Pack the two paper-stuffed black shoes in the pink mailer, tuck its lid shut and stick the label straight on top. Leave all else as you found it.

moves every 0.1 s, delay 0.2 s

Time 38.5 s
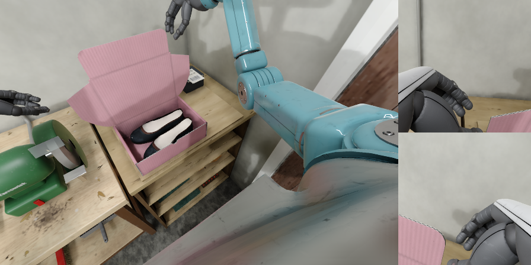C551 R473554394449584480441483579026t515527624i521567625m504567625e533564333 L398569326543563565583502444030t515475624i521431626m504431625e390577218 E466552

R486509489 L497511514
R489507491 L498508511
L498504506
R498501498
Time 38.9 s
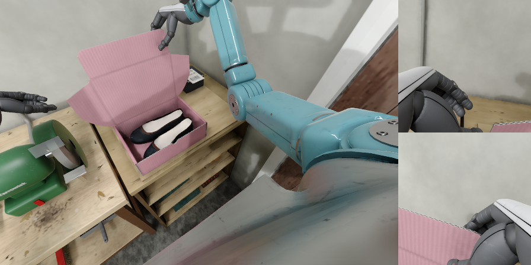C551 R464559387446580476440483578026t515527624i521567625m504567625e530570330 L396574332542562567585500447030t515475624i521431626m504431625e392578222 E466552

hold
hold
Rt500504500i500497500m500495500
hold
Ri500496500m500495500
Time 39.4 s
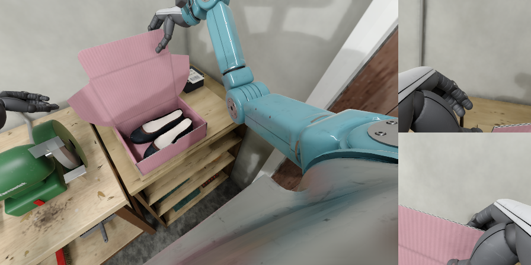C551 R463559386446580476440483578025t515527624i521567625m504567625e530570330 L396574333542562567585500447030t515475624i521431626m504431625e392578222 E466552

Rt500503500i500496500m500495500
Rt500503500m500495500
Ri500496500m500495500
Rt500503500i500496500m500495500
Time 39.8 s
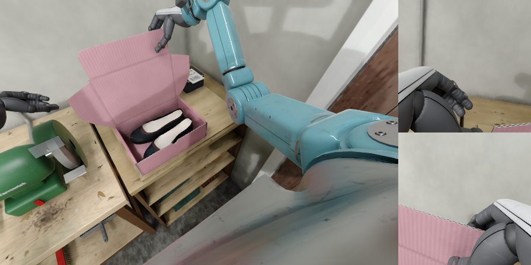C551 R463559386446580476440483578015t515531624i521562625m504560625e530570330 L396574333542562567585500447030t515475624i521431626m504431625e392578222 E466552

Rt500503500i500496500m500495500
Rt500503500i500496500m500495500
Rt500503500i500496500
Rt499503500i500496500
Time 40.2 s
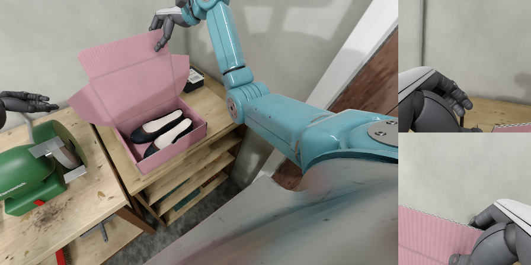C551 R463559386446580476440483578006t516535624i521557625m504553626e530570330 L396574333542562567585500447030t515475624i521431626m504431625e392578222 E466552

Rt499504500i500495500
Rt500501500i500498500m500498499
Rt501508497i500496498m501496498
Rt502515494i499491496m501493497
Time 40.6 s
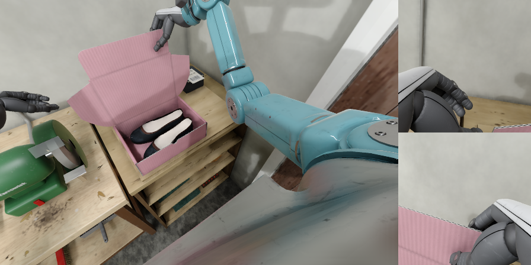C551 R463559386446580476440483578000t515537624i521553626m504552626e530570330 L396574333542562567585500447030t515475624i521431626m504431625e392578222 E466552

Rt502518493i499490495m501493496
R500500499502500501500t502518493i499489495m500492496
R502501497507500505500
R504501495511499510500
R505502493515499514500
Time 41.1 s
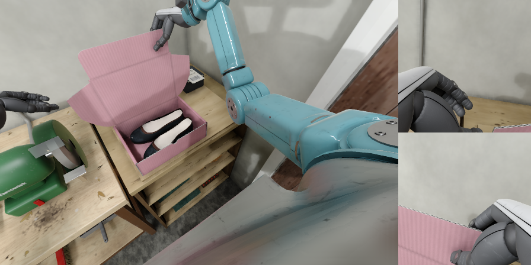C551 R463559386445580478440480577000t516539624i521552625m504550625e531572328 L396574333542562567585500447030t515475624i521431626m504431625e392578222 E466552

R506503492518499516500
R507503491519499517500
R507505489520498518500
R509506488520497519500e511531469
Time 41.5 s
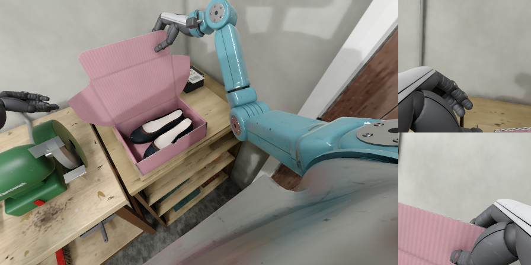C551 R465559384430571494446452569000t516539624i521553625m503549625e535586320 L396574333542562567585500447030t515475624i521431626m504431625e392578222 E466552

R509508488519496520500e514527471
R509510489519496520500t500517494m501495498e515522475
R508512490519495520500e512517479 L500501501
R507513492519494520500e505511484
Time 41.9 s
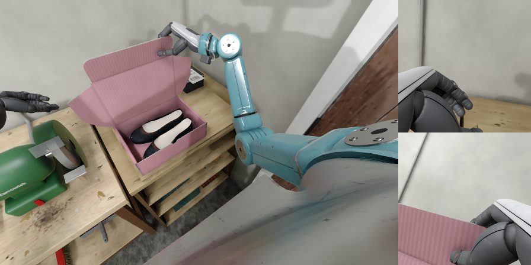C551 R469560379413549508460422549000t516539624i521553625m503549625e541597309 L395574333542562567585500447030t515475624i521431626m504431625e392578222 E466552

R505515493519494520500e497507488
R504517494520496520500e492504492
R504519494521497519500e490501496
R503521495521498518500t500514494i499485493m501493496e488497502
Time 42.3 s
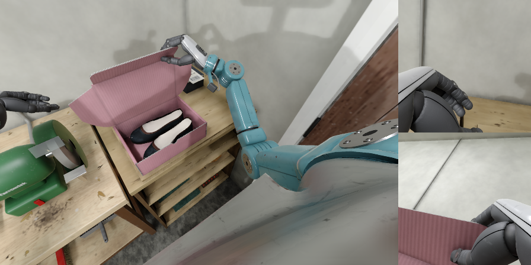C551 R472564375402518511485403518000t516541623i521555625m503550626e541600304 L396574333542562567585500447030t515475624i521431626m504431625e392578223 E466552

R501523498520499517500e484492509
R498525502519500515500i499483493m502490495
R496524504516501512500t499511495
R495521505512501509500
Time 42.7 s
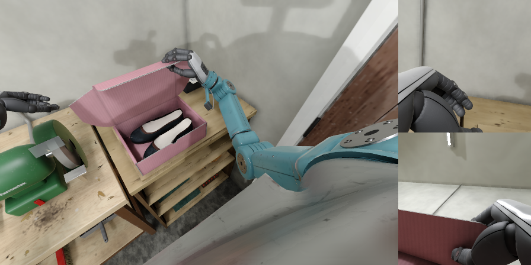C551 R473569374401492512507401492000t516542623i522556626m503553626e535597307 L396574333542562567585500447030t515475624i521431626m504431625e392578223 E466552

R496516503508501506500t500513495i497487494m500487493
Ri497489495m500487494
hold
R499507501499499499500t503515494
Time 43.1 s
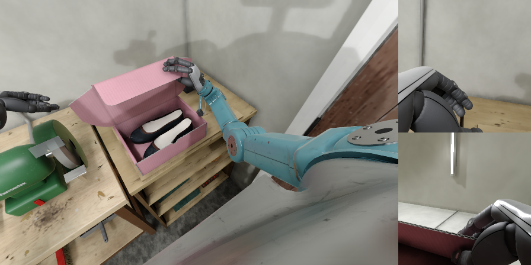C551 R472574375403477512520405475000t514540623i523552625m502555627e531591314 L396574333542562567585500447030t515475624i521431626m504431625e392578223 E466552

Rm502485492
hold
hold
hold
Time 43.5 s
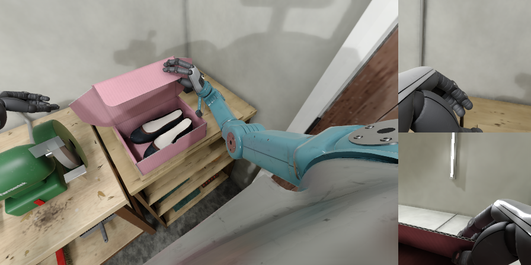C551 R472574375404476512521406475000t515540623i522552625m505555627e531590315 L396574333542562567585500447030t515475624i521431626m504431625e392578223 E466552

hold
Rt503515494m498486493e496498500
Rt503514495i498491496
R498503501495500496500t501506498i499496498m500494497
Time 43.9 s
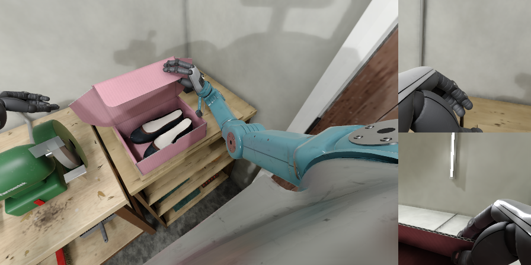C551 R472574375404476512520405475000t515540623i523552625m505555627e530590314 L396574333542561567585500447030t515475624i521431626m504431625e392578223 E466552

R499500500490502492500t501500500i501500500m503499500
R500496499485504489500t501499500i501501500m503500500
R500491498482506486500t500498500i500501500m502500500
R497487499480507485500t500497500i499501499m501500499
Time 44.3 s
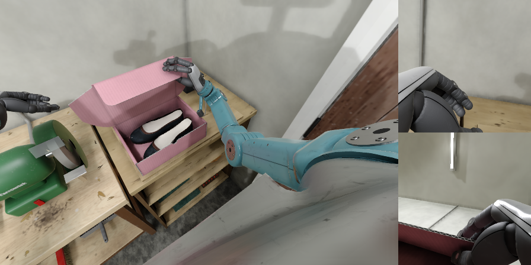C551 R472573375402486517511402485002t515539624i524555625m506558628e531597306 L396575333542562567585500447030t515475624i521431626m504431625e392578222 E466552

R496484501479508484500t500495500i500502499m501502499
R499486502478509484500t500490500i500510499m500510497e533511488
R505489502478510486500t500488501i499515500m498513498
R519496499478513492500i498514500m498509499
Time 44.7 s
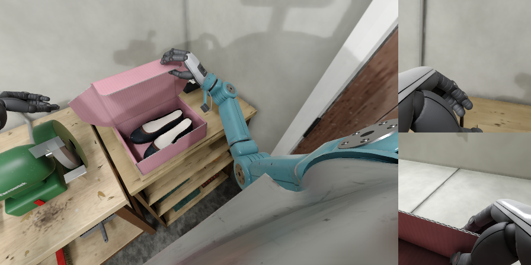C551 R472568376405516528488402515013t515533624i523560625m507562626e541604297 L396575333542562567585500447030t515475624i521431626m504431625e393578222 E466552

R535505495478516499500i498507500m498503500
R542511492479517502500i499499500e536509468
R543511494479517502500
R535506504477513501500m499496499e493507480
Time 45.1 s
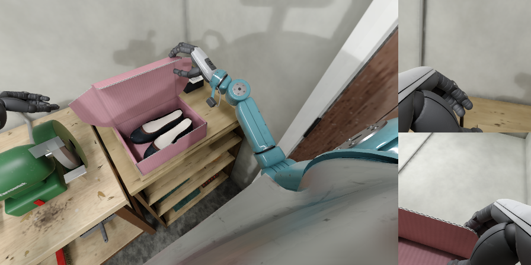C551 R484570375414532539488412547033t515525624i521572625m505572626e560606289 L396574333542561567585500447030t515475624i521431626m504431625e392578223 E466552

R524499516474507499500i500497500m500498500e487499508
R510491528472501497500e486488539
R501485535472496496500m500501500e488477558
R496486539473493496500 L503502502
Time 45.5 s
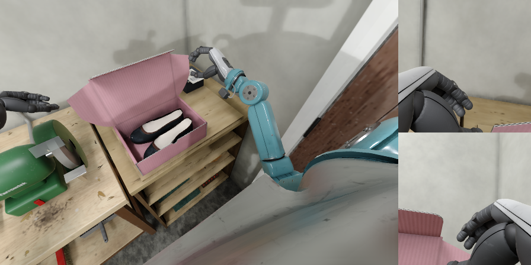C551 R495570380419547534494435576030t515524625i521570625m504569625e556606291 L396574333542562567585500447030t515475624i521431626m504431625e392578223 E466552

R495491539474492496500 L506504503
R497503540474492495500 L510507506
R499515542474491495500 L513510508
R498525538476492495500 L515511509
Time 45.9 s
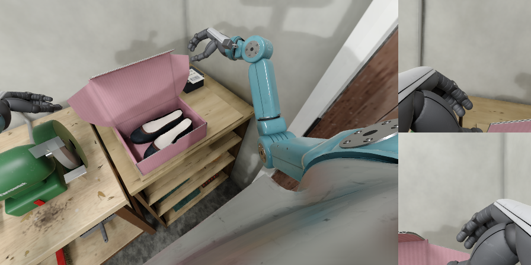C551 R493568395420560504481469593031t515524625i521569625m504570625e553591316 L398576335542562567585500447030t515475624i521431626m504431625e394579224 E466552

R494530530479492496500 L515511509
R488528513486495497500 L515511510
R484521497494498498500 L514511510e508504508
R483516490 L512508509e506502507
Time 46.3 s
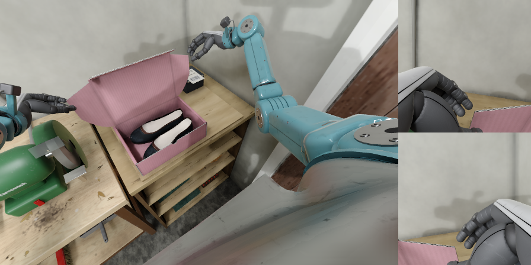C551 R491578406424561477470499595031t515524625i521569625m504570625e549576328 L404581339542562567585500447030t515475624i521431626m504431625e398582227 E466552

R487511490 L509505506
R492506494 L505503504
R497503497
hold
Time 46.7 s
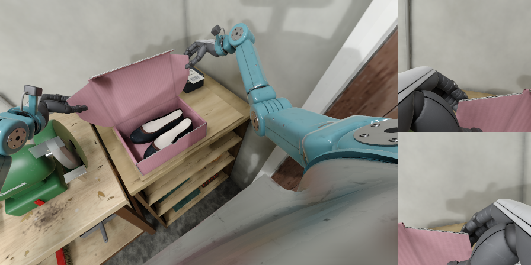C551 R486583402425562476470500595031t515524625i521569625m504570625e547580326 L408583342542562567585500447030t515475624i521431626m504431625e400583229 E466552

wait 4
L499501500
hold
hold
hold
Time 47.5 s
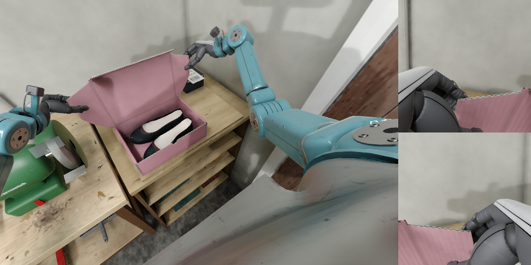C551 R486583402425562476470500595031t515524625i521569625m504570625e547580326 L408584342542562567585500447030t515475624i521431626m504431625e400583229 E466552

Rt501505500i500497500m500496500 Lt500496500i500505500m500503500
Ri500496500m500495500 Lt500495500i500506500m500504500
Rt500505500i500496500m500495500 Lt500495500i500506500m500504500
Rt500505500i500496500m500495500 Lt500495500i500506500m500504500
Rt500504500i500496500m500495500 Lt500496500i500506500m500504500
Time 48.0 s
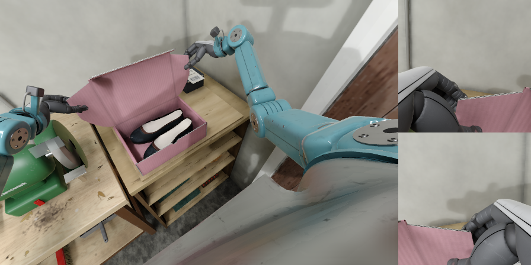C551 R486583402425562476470500595022t515529625i521566625m504565625e547580326 L408584342542562567585500447021t515471624i521436626m504434625e400583229 E466552

Rt500505500i500496500m500495500 Lt500496500i500506500m500504500
Rt500505500i500496500m500495500 Lt500496500i500506500m500505500
Rt500505500i500495500m500495500 Lt500496500i500506500m500505500
Rt500505500i500495500m500494500 Lt499495500i500506499m500505500
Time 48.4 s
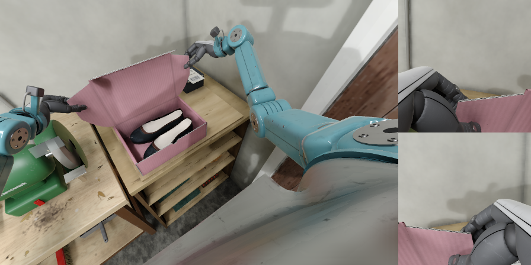C551 R486583402425562476470500595011t515534625i521561625m504559626e547580326 L408584342542562567585500447010t516466624i521443626m504440625e400583229 E466552

Rt500505500i500495500m500494500 Lt499495500m500505500
Rt500502500i500495500m500500499 Lt500497500m500505500
Rt500500499i500495500 Lt500497499m500500499
Rt500505498i500499499m500496498 L500500500t501489496i499507498m500502498
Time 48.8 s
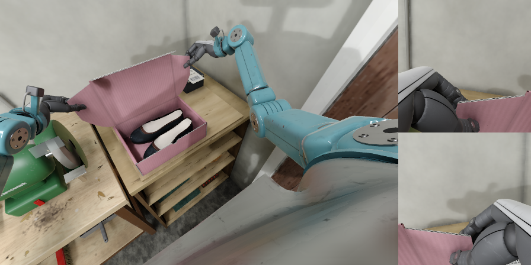C551 R486583402425562476470500595003t515538625i521555626m504556626e547580326 L408584342542562567585500447002t515463625i521448625m504445626e400583229 E466552

Rt501513496i499495497m500492498 Lt502481493i499512495m500505497
Rt502520493i499491495m501490497 Lt502479492i499514494m500507497
Rt502522491i499489495m501490496
R500500500500502500500 L501500499500497500500t503480492m500507497
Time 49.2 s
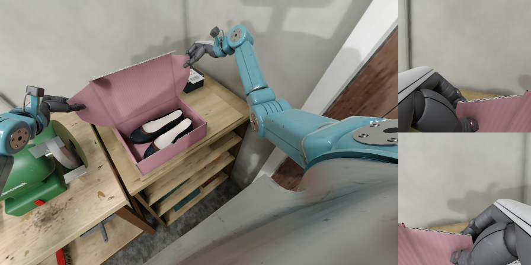C551 R486583402425562476470500595000t515540624i521552624m504556626e547580326 L408584342542562567585500447000t515461624i522450625m504445625e400583229 E466552

R500501497500508500500 L504500497500490500500
R501501492500515500500t503521492m500490495 L509500495500484500500i496513494
R504502486500520500500 L513501492500480500500
R505502482499522500500 L517501490500478500500e523512511
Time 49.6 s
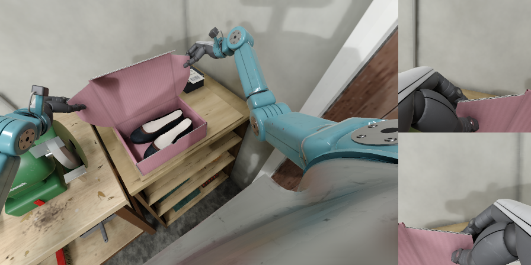C551 R486584401423562485480500598000t515541624i521552624m504556626e548585322 L409584341533562571591500458000t515461624i523450625m503445625e404586230 E466552

R504503479499522501500e494529469 L520502490500477500500e519505515
R501503477499522501500 L522502492500478500500e520502518
R498502476499519500500t504519492m501487494 L524501495500481500500e525502520
R495502476500515500500 L526501497500485499500e527502519
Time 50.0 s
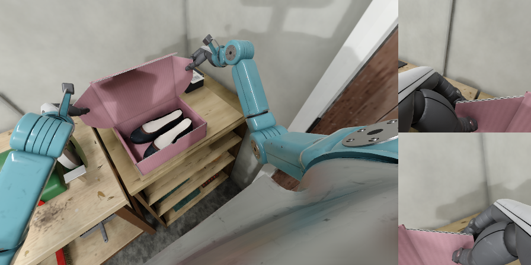C551 R489584395422562510512500599000t514542624i521553625m504557627e547596310 L414584337509562578599500489000t514460624i521449625m503444625e412588236 E466552

R493502477500511500500 L526501500500489500500
R491501479499508500500e496508485 L524501503500492500500i498516493m501506497
R490501483499505500500i498487495m501492496e501504492 L519500505500495500500
R491501488500503500500e502503496 L515500505500497500500i498516493m501503499
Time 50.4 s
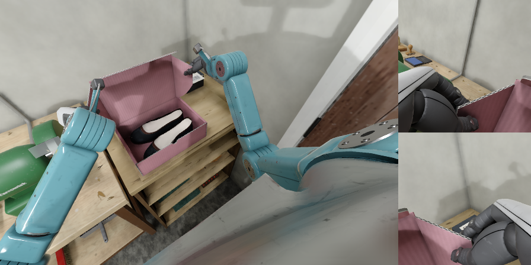C551 R487584386425562524530500595000t516541624i522554625m504553625e544602302 L423584336494561579600500507000t516460624i522448626m504448624e422589243 E466552

R494501493e500502498 L510500504
R496501497499500500500
hold
hold
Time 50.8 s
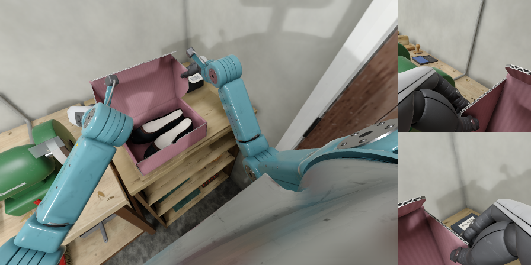C551 R486584384426562527534499594000t517541624i520555625m505552625e544602300 L426584337491561579599500511000t517461624i520447626m505449624e425588245 E466552

R498501500499496500500t500518493i500488495m500495498 L500500501t500482493i500515494m500501500
R499500502499494500500t500508497i500494498m500498499 L497498499500503500500t500492498i500507498
R500499504499491499500t500499500i500501500m500501500 L494491489500504500500t500500499i499500500m500499500
R500499506499489499500 L492484479499506500500t500501500i499499500
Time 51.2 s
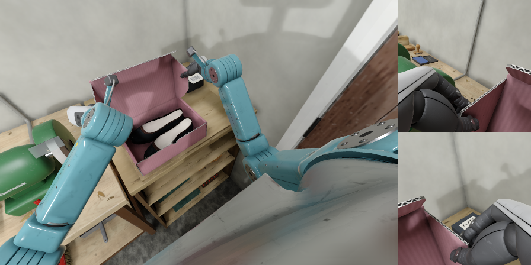C551 R486584384425562525531500595000t517540625i520555625m505552625e545602301 L425584336491561579599500511000t517461625i522447626m505448624e424589244 E466552

R501498507500489499500t500499500i500502500m500502500 L489478476497514501500t500501500i499498500m500498500
R503498507500489499500t500498500i500502500m500502500 L487477479495522504500t500502500i499498500m500498500e462494478
R503497507500489498500t500496500i500504500m500503500 L486480487494528506500t500503500i499496500m500496500e458489477
R502497508500490499500t499491500i500509500m500510499 L487484494493530507500t500509500i500489499m500490500e460485478
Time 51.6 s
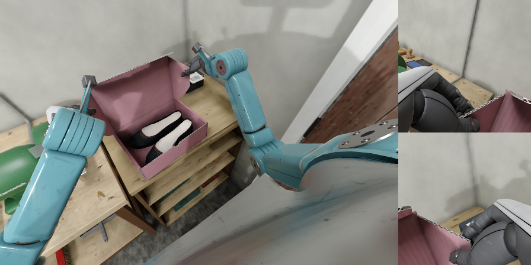C551 R486583386423563513516500599003t517538625i520557625m505556626e549599306 L421576328504564577600503492003t516463625i520445626m505446625e414588238 E466552

R502498507500492499500t499486500i501513500m500517499 L488486498493531507500t499513500i501485500m500485501
R502499504500494499500t499483500i501516500m500518499 L488485499493531506500t499517500i501483499m500482501
R501500502t499482500i501517500m500516500 L488486499493531506500t499518500i501483500m500482501
Rt500482500i501518500m500515501 L488486499493531507500t500518500i501483500m500482500
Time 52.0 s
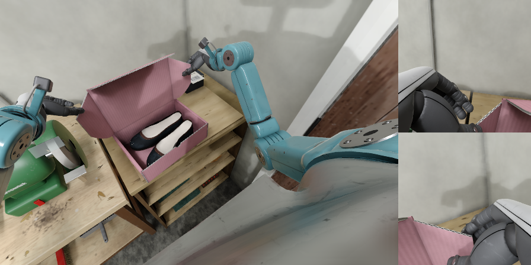C551 R487582388424564503504500600032t516525625i520571625m505572625e552595311 L417570326529573562586509450032t515476625i520429626m504430625e399581230 E466552

Ri500511500 L488487504493531507500i500488500
Ri500505500 L488488511494531507500
L485493528496528507500
R500500500 L483499544497525508500
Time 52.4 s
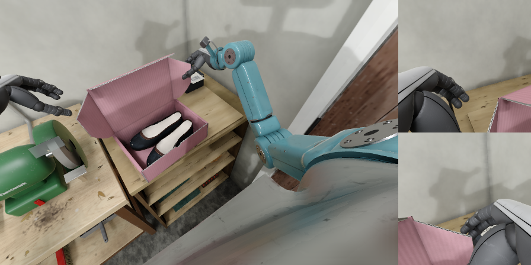C551 R487582389424564503503500600065t515507625i521587626m505587626e552595311 L412565327544582538554510417066t515493625i521413626m504413625e390570229 E466552

L485506550498521508500
L489512549499517507500
L496520534500510505500
L503527516500504503500
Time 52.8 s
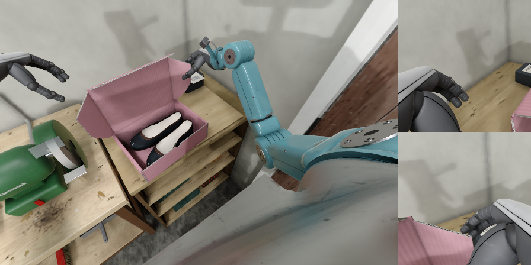C551 R487583389424564503504500600066t515506625i521587626m505587626e552595311 L406566345545587521525511404067t515494625i521412626m504412625e396557245 E466552

L506528504
L506522500
L505514499
hold
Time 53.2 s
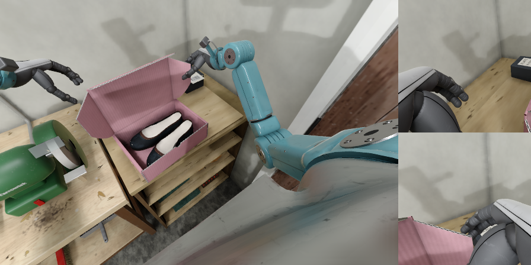C551 R487582389424564503503500600066t515506625i521587626m505587626e552595311 L407576349543588520521511403067t515494625i521412626m504412625e399560248 E466552

hold
L500500500500501500500
hold
hold
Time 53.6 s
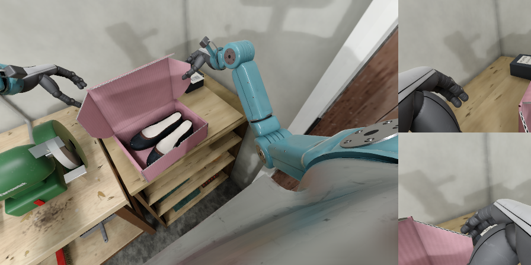C551 R487582389424564503503500600066t515506625i521587626m505587626e552595311 L408578349543588520521511403067t515494625i521412626m504412625e399561248 E466552

R497500496500495500500 L506500481500495500500
R494500491500490500500 L512500462500491500500
R497500483500491500500 L520501463501495501500
R503501476 L527500479501502501500
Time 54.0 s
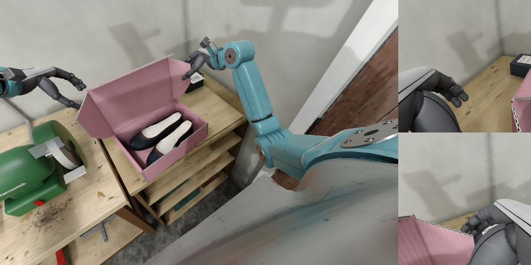C551 R486582386424564496495500600066t515506625i521587626m505587626e553595312 L411578339541588523527512405067t515494625i521412626m504412625e396566240 E466552

R505502475 L531501494500506501500
R501501476 L531501501500507500500e504500506
R495501475m499500500 L529501506500507500500
R492501475 L528501509501506501500
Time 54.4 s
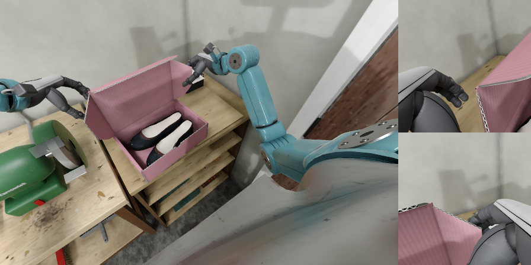C551 R487583377424564495493500600067t515506625i521588625m505588626e556598306 L422578336541589521521513403067t514495625i521412626m504412625e395570237 E466552

R494503478i501497500 L526502508502504502500
R496505481 L523503504503502502500t503498500
R502508482498498500500i501495500 L520507495505502503500t504498500
R509510483496496499500i501494500 L520511487506502504500
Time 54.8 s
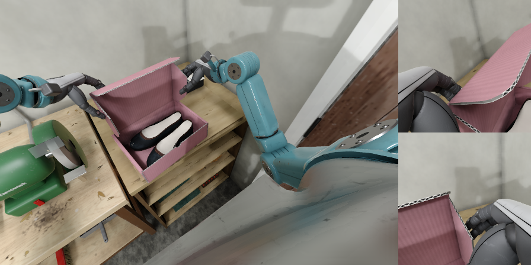C551 R485584368424564496494500600068t515506625i521591625m504588626e556601301 L432579339541589520514516402068t513496624i521412626m504412625e399570241 E466552

R515514484495494498500 L520515482507501505500t505497500
R517518486495494497500i500494501 L520518481508500505500
R516521487495494497500 L518522480508500506500
R516522489494494497500 L516524480508500506500i501501500
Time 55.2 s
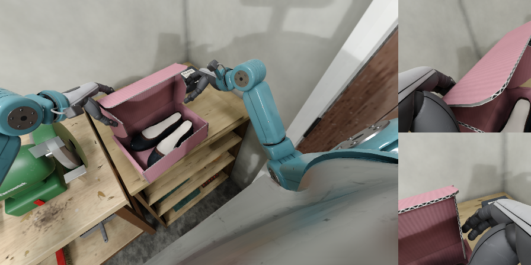C551 R490589361426566487488506599066t515506625i521588625m504588626e563603297 L440584333535589528511526404068t515494624i521411626m504412625e400578235 E466552

R516524492494493498500i500496500 L512527480508499505500
R515524495495494498500i500497500 L509528480508498505500i501502500
R511517498497496498500i500498500 L505521485506499504500i500503500
Ri500499500 Lt500498500i500504500
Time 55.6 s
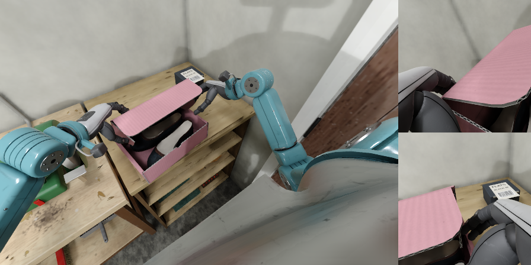C551 R497599357429566476480514597065t515506625i521585626m504588626e569603292 L445594325527588539509538408068t517494624i522410625m504412625e402588224 E466552

R500501501i501500500 Li499505500
Li499506500
Ri501501500 Lt500499501i499506500
R501501503501499500500 L499506496501499500500t499499501i499507500
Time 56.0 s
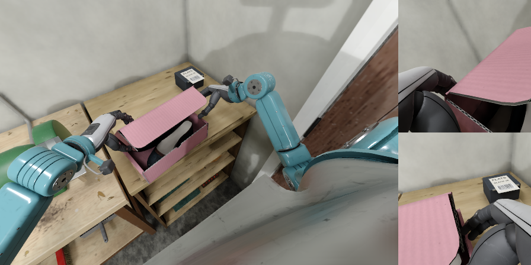C551 R499601357430567474478515596065t515506625i521585626m504588626e570603292 L446596324526587542509541409068t516494624i522409625m504412625e402590221 E466552

R505502511504497500500i500501500 L501517488505497502500i499507500
R510504521508495499500 L502525483507496503500i499507500
R514506532512494499500i500501500 L503524485507497503500t500497500i500506501m500501500
R510509540516493499500 L499513491t501494500m500502500
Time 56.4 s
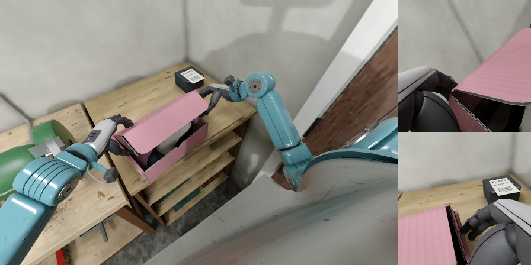C551 R501602362432569475475510596066t515506625i521586626m504588626e571601294 L446601320523585548510547412068t515495625i521411625m504412625e405595214 E466552

R497513544518490498500 L492494495498500499500
R483515544519487498500 L483476499492501497500t502496500m500502500
R474515542520486498500 L477461503489502495500t500504500i500499500m500498500
R471515539520486497500 L480451504487500494500i500497500e471461530
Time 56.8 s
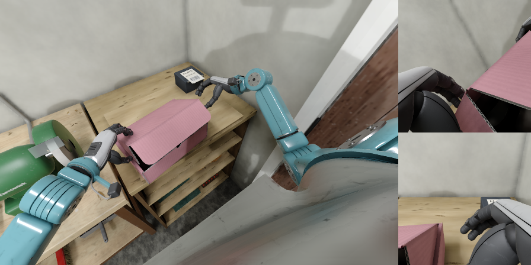C551 R500607379436575483461487591066t515506625i521587626m504588626e569597304 L443600318523585547511546412060t516489625i521415626m504414625e403593212 E466552

R471515534520485496500 L489443501485495492500e480461537
R472514527519483495500 L498440499484491490500
R475512514516481494500 L506443500483488489500
R478510503514480492500 L514454505484485489500
